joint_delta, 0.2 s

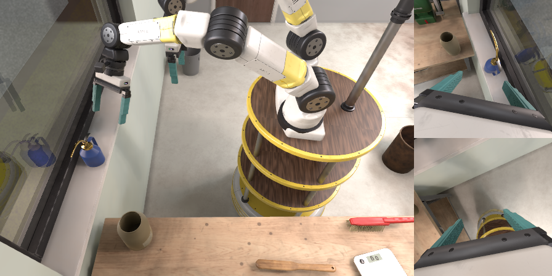R joints -28 31 0 87 -9 66 32, 577 76 350, 0 0 -100, 0 -100 0, 110. L joints 14 46 25 66 -60 71 -89, 770 319 323, 18 46 -87, 93 -36 0, 110. Camera 336 904 986, 9 -62 -78, -99 -16 1

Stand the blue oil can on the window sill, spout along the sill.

done
